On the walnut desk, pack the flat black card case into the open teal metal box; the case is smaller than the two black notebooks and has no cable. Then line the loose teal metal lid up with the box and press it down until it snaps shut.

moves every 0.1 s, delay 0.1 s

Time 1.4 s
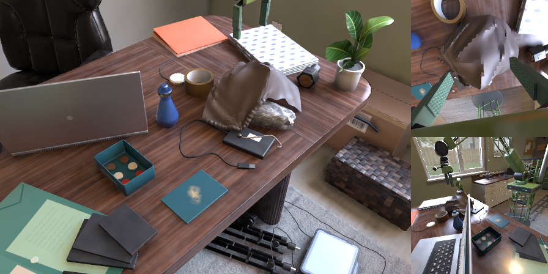C543 R530617487500600500572500569104e591508401

hold
B500500506
B500500520
B500500537
B500500552
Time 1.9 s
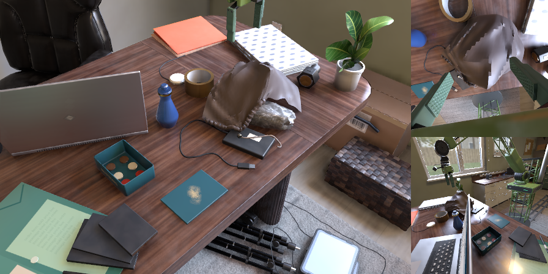C543 R522617481500600500570500572104e589508399

B500500560
B500500561
B500500554
B500500541
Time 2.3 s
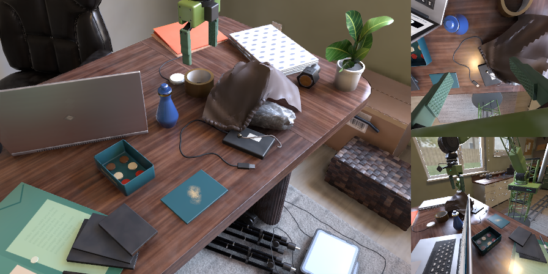C543 R491617452500600500556500583104e571508383

B500500523
hold
hold
hold
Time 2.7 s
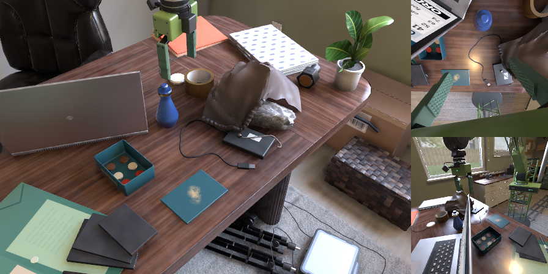C543 R481617440500600500551500586104e564508374

hold
hold
R499503494
R497506486
R494511473501501501500
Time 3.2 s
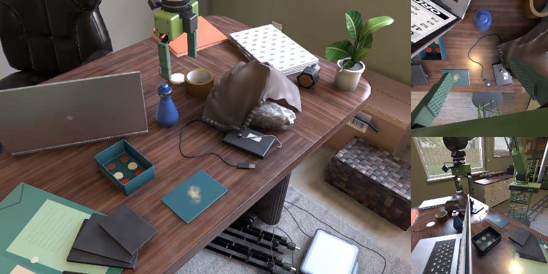C543 R481618440500600500551500586104e564508374

R492516463502502502500
R490519456502502503500
R490520454502502503500
R490520453502503503500
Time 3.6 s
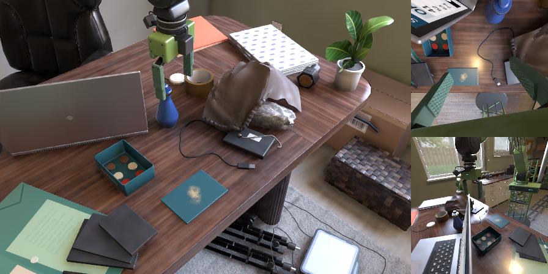C543 R478624425497600502553500585104e562504366

R489520453502503503500
R489521453502503503500
R490521453502503504500
R490520453502503504500
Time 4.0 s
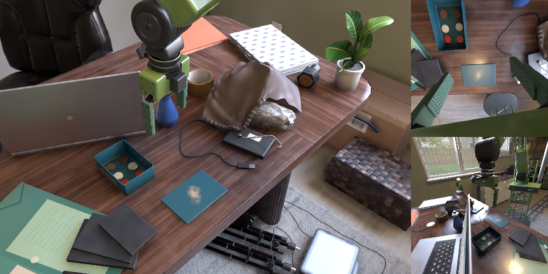C543 R474633405493600506557499582104e559502355

R490520454502503503500
R490520453502503503500
R490520453502503503500
R490522454502503504500
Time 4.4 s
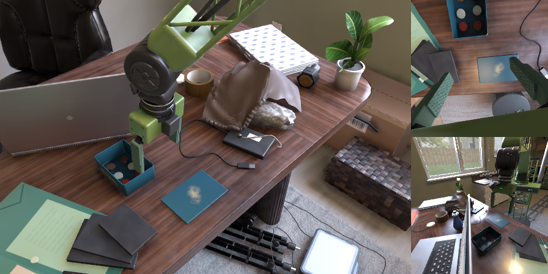C543 R469642385488599510561499580104e554501344

R489525456502503504500
R491527458502503503500
R492529460502503503500
R492528466502502502500
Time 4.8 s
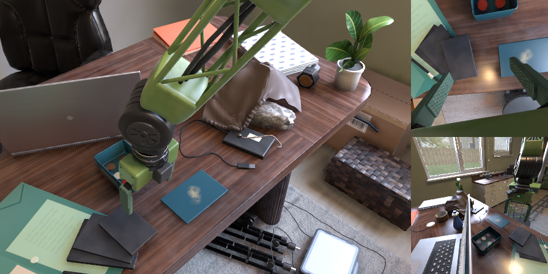C543 R465652366484598514564500577104e547503333

R494524474501501501500
R496517483
R499511490500500501500
R500504495
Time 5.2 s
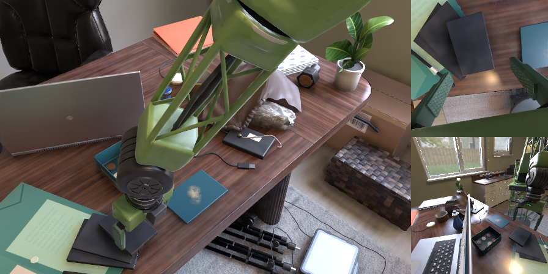C543 R462663354482597516566500575104e540508327

R500501498
hold
hold
R498507501501500501483
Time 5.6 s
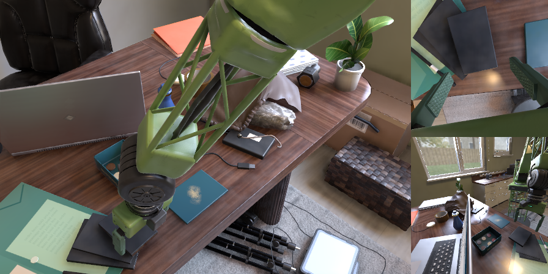C543 R462664353481597516566500575104e539509326

R496514502501501501500
R495520502501501501500
R497520502501501502500
R499516501
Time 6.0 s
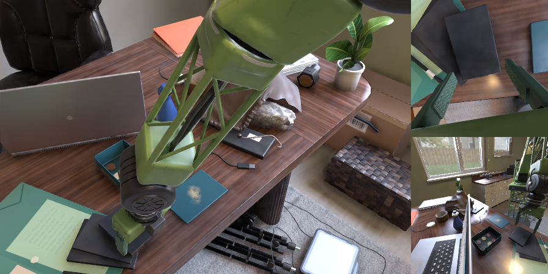C543 R461670353480596518567500575087e536512326

R499510500
R500505500
hold
hold
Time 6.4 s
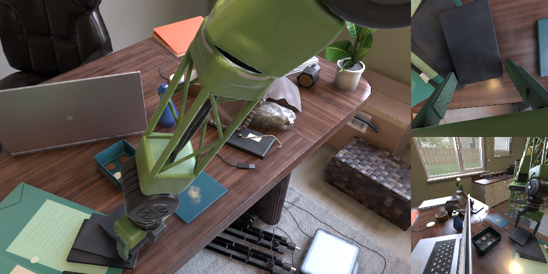C543 R461674353479596518567501574087e534515327

hold
R500500500501500500481
hold
hold
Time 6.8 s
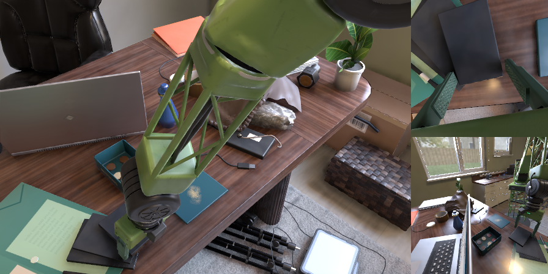C543 R461674353479596519567500574084e534515327

hold
hold
hold
R500499500
R500493500
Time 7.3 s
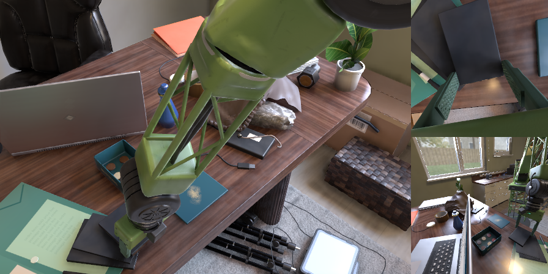C543 R461674353479596519567500574076e533515327

R500484500499500500500
R500471502498500498500
R500461504497501496500
R499458514494502494500
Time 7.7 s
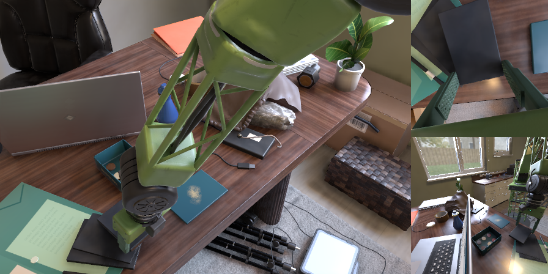C543 R461668354480596518567500574076e537511326

R496462526492502492500
R494474538491502491500
R492487545491502491500
R492497550491503492500
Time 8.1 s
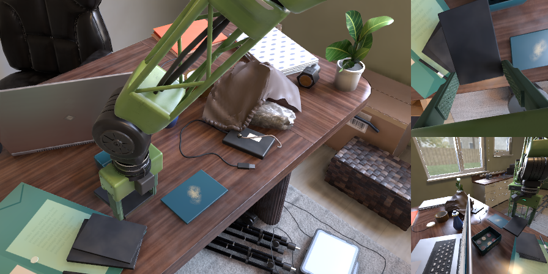C543 R459652364491599508569500572076e543507334

R492501551491503492500
R492503545493502493500
R493505538495501495500
R495505527497501497500
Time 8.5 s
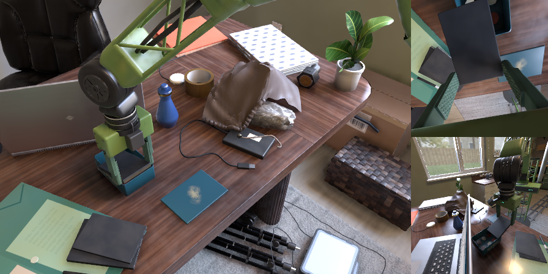C543 R456651385504600495572501570076e538519350

R497504518
R498504508
hold
hold
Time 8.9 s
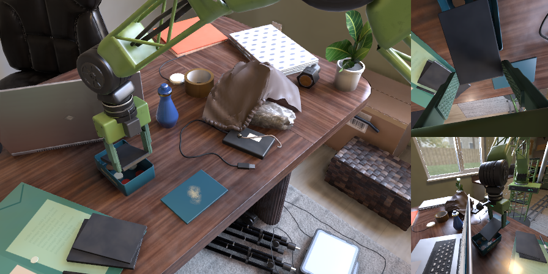C543 R454653393506599492572501569076e536525356

R499502504
R498507509501500501500
R497513511
R496517510501500501500
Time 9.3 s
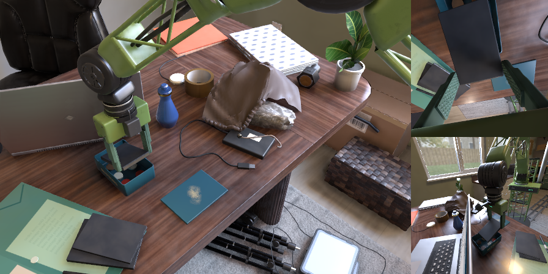C543 R454655395506600492572501569076e536526357

R494520508
R494520506501500500500
R495516505
R496514504
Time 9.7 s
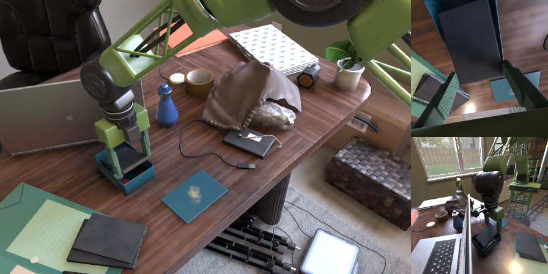C543 R452662398505600493572501569076e533532360

R498510503
R498506502
R499503501
hold
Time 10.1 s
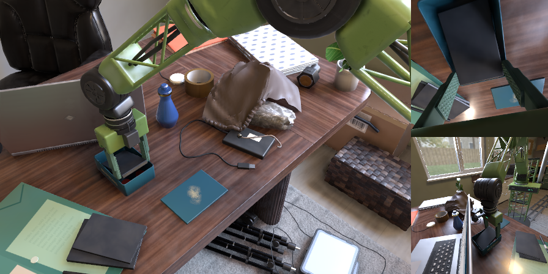C543 R450667400505600494572501569076e531536361

hold
hold
R500500500500500500510
R500500500500500500507
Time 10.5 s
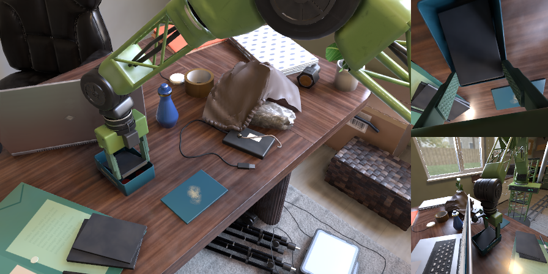C543 R450667400505600494572501569076e531536362

hold
hold
R501496500
R503489499
